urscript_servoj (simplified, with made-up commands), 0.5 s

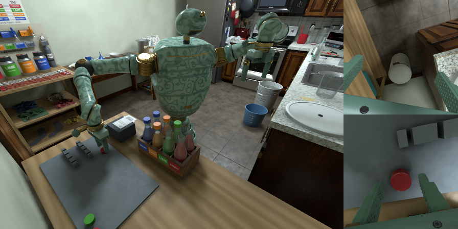R joints 81 100 -94 109 -117 81 45, 321 -537 42, 0 0 -100, -85 -53 0, 54. L joints 135 44 -97 106 163 -124 106, 426 199 349, 0 0 -100, 0 100 0, 110. Torso joints 295. Base. Camera 979 -406 615, -79 28 -55, 33 94 0
right: servoj([1.4176, 1.7386, -1.6465, 1.8983, -2.0482, 1.4114, 0.7788])
right: rq_move(131)
left: servoj([2.3545, 0.7720, -1.6996, 1.8568, 2.8434, -2.1647, 1.8563])
left: rq_move(0)
set_torso([0.295])
set_base([0.000, 0.000, 0.0000])

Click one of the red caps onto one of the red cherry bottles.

right: servoj([1.3907, 1.7121, -1.6874, 1.8744, -2.0374, 1.3278, 0.8185])
set_base([0.000, 0.000, 0.0003])
